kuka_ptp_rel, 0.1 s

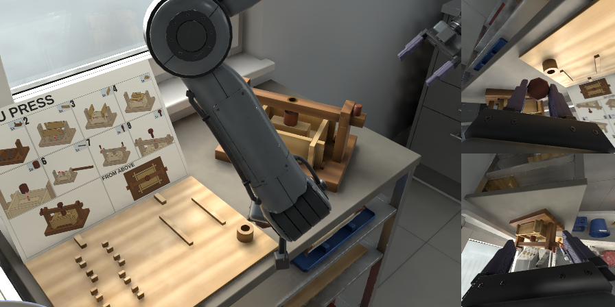R joints -15 46 -12 97 -60 3 -19, 309 -234 199, 14 74 -66, -95 -9 -30, 94. L joints 6 57 -118 90 62 -17 39, 117 333 83, 62 -18 -76, 52 83 22, 42. Torso joints 696. Base. Camera -453 725 756, 70 -38 -60, -47 -88 2

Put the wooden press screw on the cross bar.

R: PTP_REL {A1 -0.08, A2 -0.03, A3 -0.01, A4 0.04, A5 0.04, A6 -0.02, A7 -0.01}
L: PTP_REL {A1 3.30, A2 2.04, A3 1.13, A4 6.34, A5 -6.00, A6 -5.99, A7 -1.32}
L: GRIP(32.5)
